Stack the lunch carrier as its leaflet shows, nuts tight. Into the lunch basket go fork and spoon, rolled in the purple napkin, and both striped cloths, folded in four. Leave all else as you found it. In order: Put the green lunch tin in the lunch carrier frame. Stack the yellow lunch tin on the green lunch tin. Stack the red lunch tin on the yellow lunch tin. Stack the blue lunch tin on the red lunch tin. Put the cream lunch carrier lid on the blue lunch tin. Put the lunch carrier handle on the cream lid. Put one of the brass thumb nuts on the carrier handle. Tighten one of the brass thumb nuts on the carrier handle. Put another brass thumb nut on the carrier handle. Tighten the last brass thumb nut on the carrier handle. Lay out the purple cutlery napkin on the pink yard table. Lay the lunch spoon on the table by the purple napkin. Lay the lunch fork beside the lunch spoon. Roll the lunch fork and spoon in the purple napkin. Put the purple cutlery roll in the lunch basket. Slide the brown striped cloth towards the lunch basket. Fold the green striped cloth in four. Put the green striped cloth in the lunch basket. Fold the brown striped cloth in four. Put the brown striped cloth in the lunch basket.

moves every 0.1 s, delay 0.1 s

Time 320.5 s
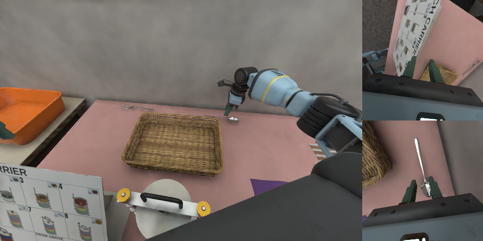C546 R560628389484599505527500596031e594564314 L407561293500600500494500600032e369512225 E482546

R500518501
R500511500
R499505500
hold
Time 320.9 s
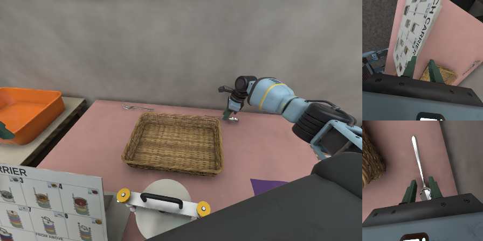C546 R560636389480598505527500596031e593568314 L407561293500600500494500600032e369512225 E482546

hold
hold
R501501500
R501503500
R500505500
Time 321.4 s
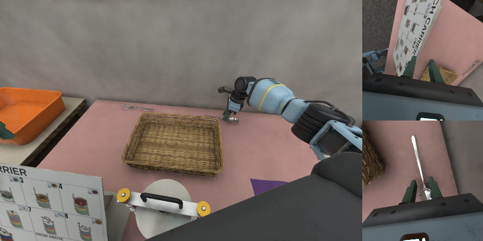C546 R560637389480598505527500596031e593569314 L407561293500600500494500600032e369512225 E482546

R500506500
R500506500
R500506501
hold
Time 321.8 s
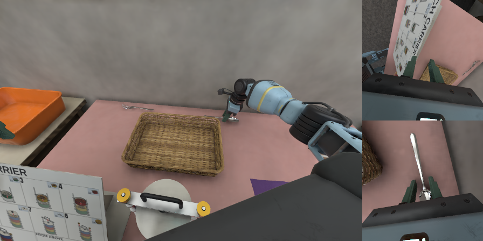C546 R560639390480598505527500596031e592570314 L407561293500600500494500600032e369512225 E482546

R500501500
hold
hold
R498500500500500500493
R497500501
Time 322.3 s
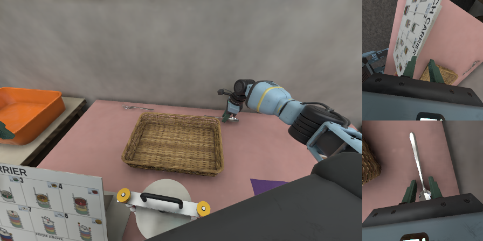C546 R560640390480598505527500596031e591570314 L407561293500600500494500600032e369512225 E482546

R497500501
R499500501500500500493
R500500500
R500500500500500500493
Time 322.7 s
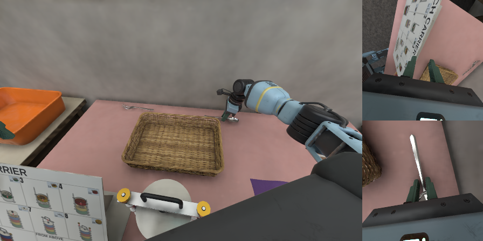C546 R559640390480598505527500596017e590570314 L407561293500600500494500600032e369512225 E482546

hold
R500500500500500500497
hold
R500500500500500500497
